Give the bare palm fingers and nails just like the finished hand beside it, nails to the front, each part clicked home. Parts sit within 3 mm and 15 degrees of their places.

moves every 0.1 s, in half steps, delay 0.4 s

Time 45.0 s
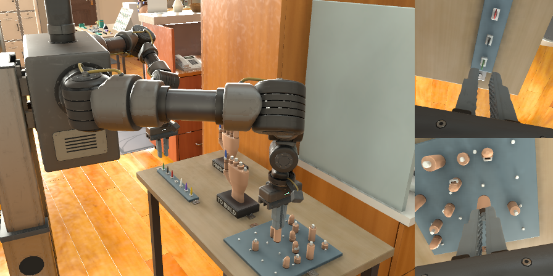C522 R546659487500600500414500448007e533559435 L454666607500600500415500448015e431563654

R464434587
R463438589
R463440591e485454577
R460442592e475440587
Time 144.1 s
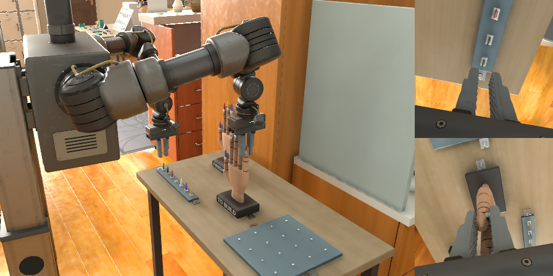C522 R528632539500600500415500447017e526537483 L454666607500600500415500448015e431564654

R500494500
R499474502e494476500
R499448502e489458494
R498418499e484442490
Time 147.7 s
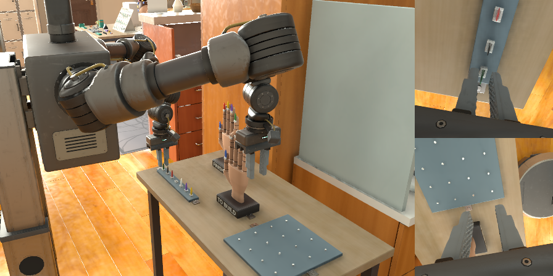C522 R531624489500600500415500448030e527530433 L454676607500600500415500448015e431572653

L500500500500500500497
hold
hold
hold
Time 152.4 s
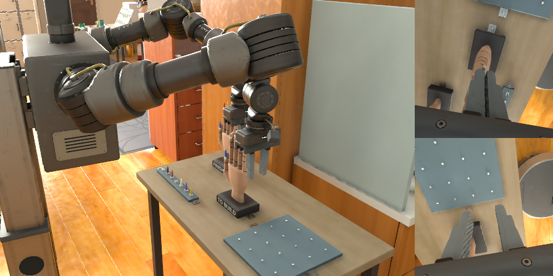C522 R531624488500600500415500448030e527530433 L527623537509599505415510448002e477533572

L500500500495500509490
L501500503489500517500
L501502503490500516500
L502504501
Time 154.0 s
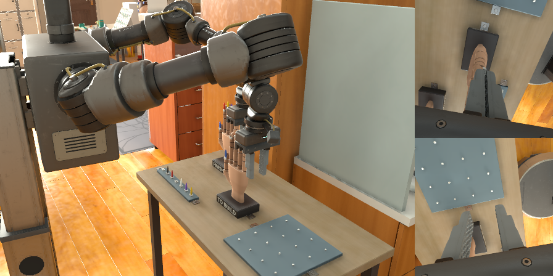C522 R530624488500600500415500448030e527530433 L527624537500600500415500448001e478536572

L500500500
L500498500500500500514
hold
hold
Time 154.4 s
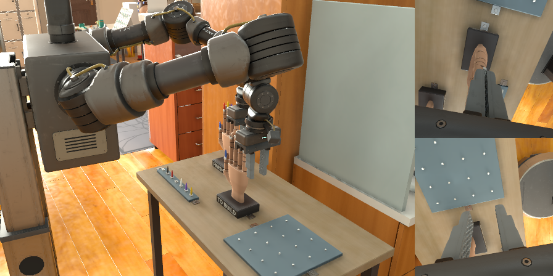C522 R531624488500600500415500448030e527530433 L527624537500600500415500448001e478536572

hold
L500496500
L500476500
L499450502
L497420503e481440495
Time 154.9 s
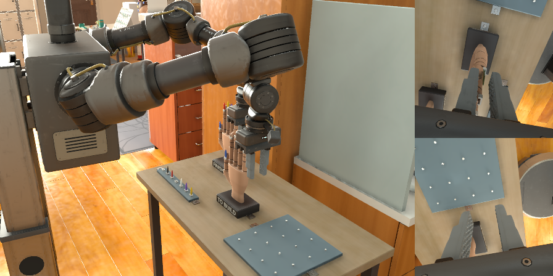C522 R531624488500600500415500448030e527530433 L527624537500600500415500448015e478536572

L490406505e475432499
L465422521
L438458537
L422506550
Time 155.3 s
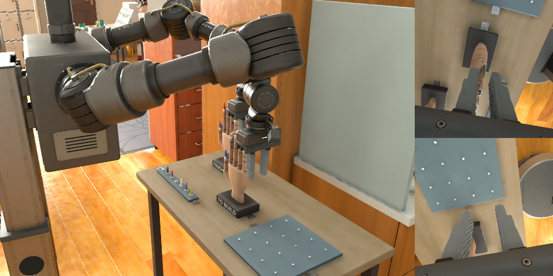C522 R531624489500600500415500448030e527530433 L527618537500600500415500448015e477533572

L419542554
L420564550
L425570543
L431576539e496540564
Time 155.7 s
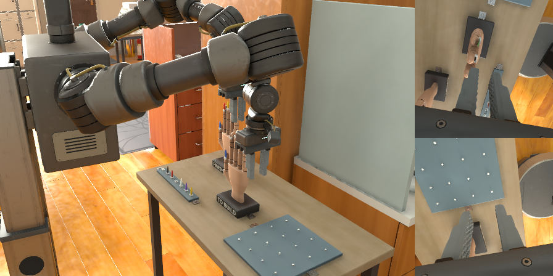C522 R531624488500600500415500448030e527530433 L519605542500600500415501448015e472521579

L433582539e497544556
L437584539
L438588537
L440590536
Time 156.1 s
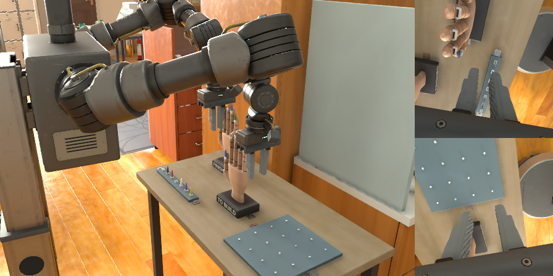C522 R531624489500600500415500448030e527530433 L503617552500600500415500448015e470525598

L445590533
L451594529e499568527
L454596526
L465592521
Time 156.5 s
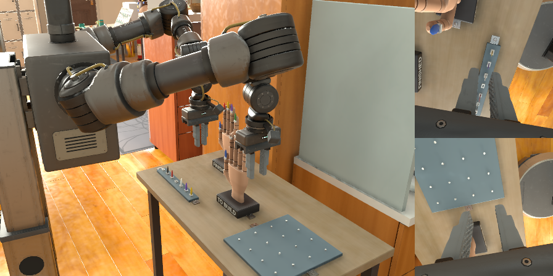C522 R531624489500600500415500448030e527530433 L491635559500600500415500448015e470536608

L477578515
L487562508
L495542502
L498522499
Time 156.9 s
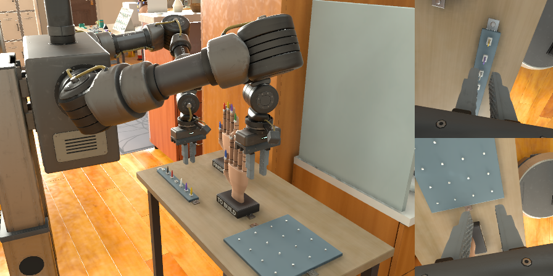C522 R531624488500600500415500448030e527530433 L481654565500600500415500448015e469550615

L500508500
hold
hold
L500526500
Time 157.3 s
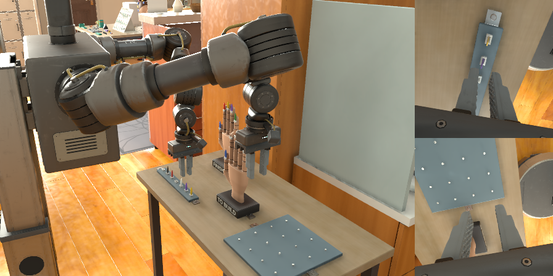C522 R531624489500600500415500448030e527530433 L478665567500600500415500448015e469561616

L500552500
L497554501e502542490
L499538502e501526492
L500518500
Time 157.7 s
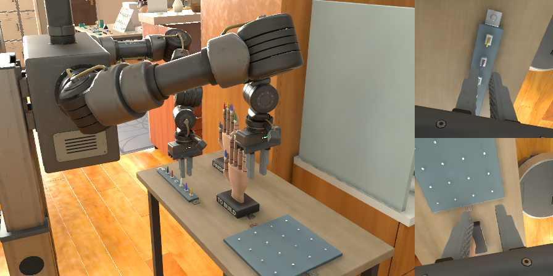C522 R531624489500600500415500448030e527530433 L478666567500600500415500448015e469562616

hold
R498500499
L500500500500500500497
L500500500
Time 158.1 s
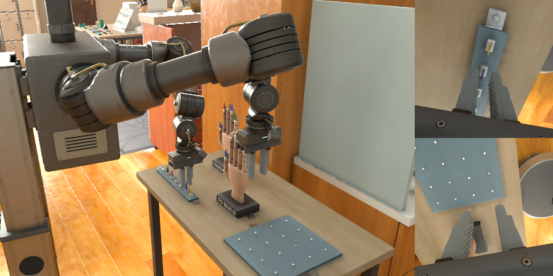C522 R531624489500600500415500448030e527530433 L478676567500600500415500448015e469569615

hold
L500498500500500500497
hold
L500500500500500500497
hold
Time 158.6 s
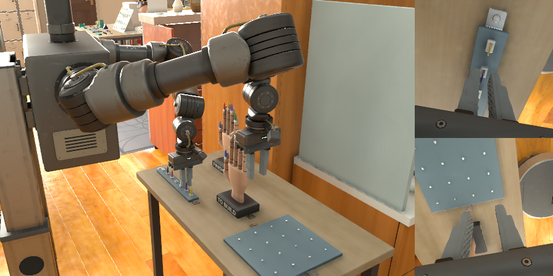C522 R531624489500600500415500448030e527530433 L478676567500600500415500448012e469570615

hold
hold
hold
L500472500
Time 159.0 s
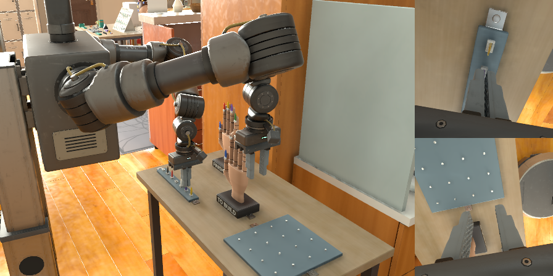C522 R531624488500600500415500448030e527530433 L478676567500600500415500448002e469570615

L503442499
L519414490501500498500
L533402478501500498500e511418476
L549398471503500497500e513412469
L554400469503500497500e510418465
L559402466503500497500e509420458
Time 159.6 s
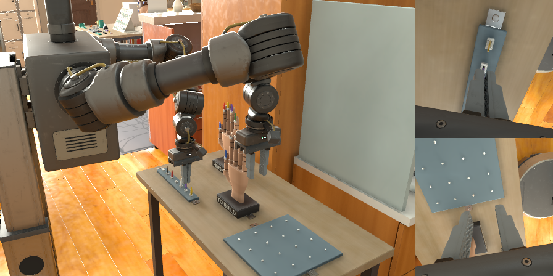C522 R531624489500600500415500448030e527530433 L479670567500600500415500448002e469566616

L559406466501500496500
L562402465501500496500
L562404463501500496500
L562408463503500497500
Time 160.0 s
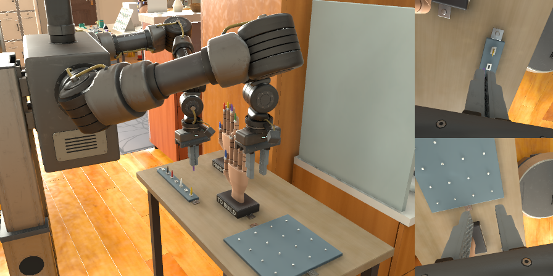C522 R531623488500600500415500448030e527529433 L487650562502600501415503448002e471549611

L565408462503500497500
L567410463503500497500
L567414461502500494500e497446433
L565424462
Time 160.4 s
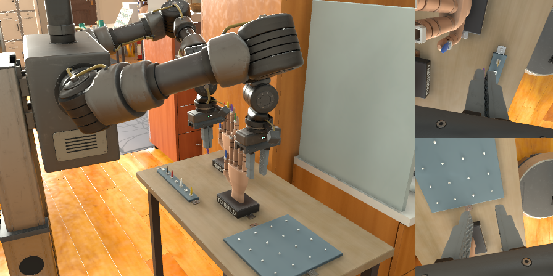C522 R531624489500600500415500448030e527530433 L499631555504600503415505448002e472535602

L557440467501500496500
L538472478
L524496487
L510508497501500498500
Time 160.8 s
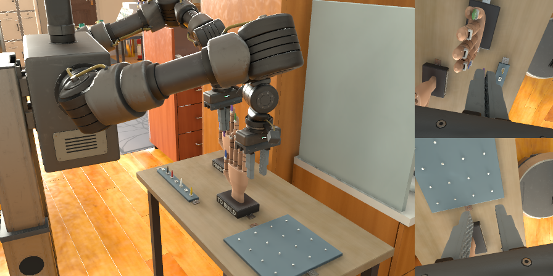C522 R531624489500600500415500448030e527530433 L513612547507600504415508448002e472524589

hold
L499502502
hold
hold
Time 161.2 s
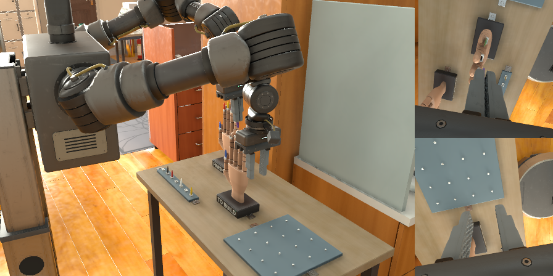C522 R531624488500600500415500448030e527530433 L522605542508600505415510448002e472521579

L502520501500500500497
L505538504
L505542504
L503530503500500500507
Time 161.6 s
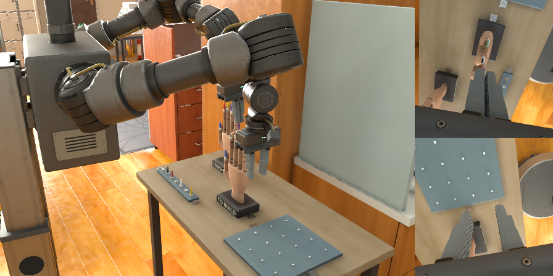C522 R531624489500600500415500448030e527530433 L522606542509599505415510448002e472521579

L502520501
L500514500500500500507
L500510500
L502506501
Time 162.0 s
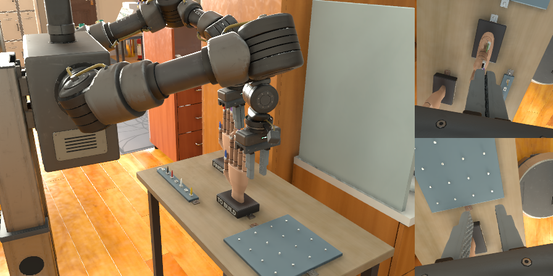C522 R531624488500600500415500448030e527530433 L523612542509599505415510448001e474525580

L502504501
hold
hold
hold
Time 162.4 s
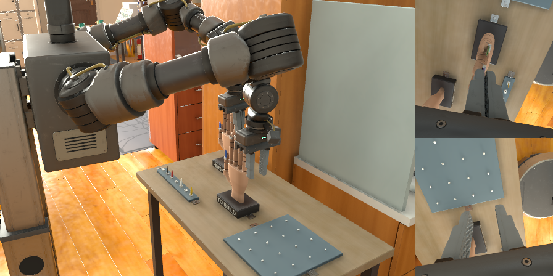C522 R531624488500600500415500448030e527530433 L523615542509599505415510448002e475527580

hold
hold
L501500503495500509490
L501500503489500517500
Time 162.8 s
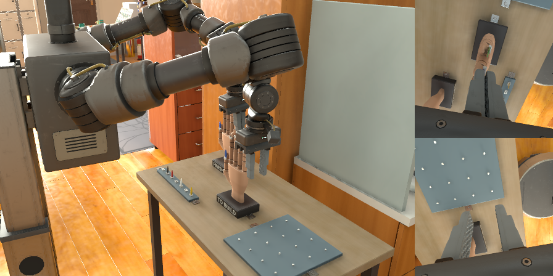C522 R531624488500600500415500448030e527530433 L523616542509599505415510448002e475528580

L502502501490500516500
L500504500
L500508500
L500508500
L500510500
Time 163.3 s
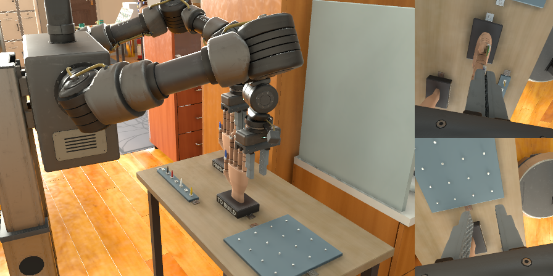C522 R531624488500600500415500448030e527530433 L524615543501600501415502448001e476529579

L500514500
L500516500
L500514500
L500508500
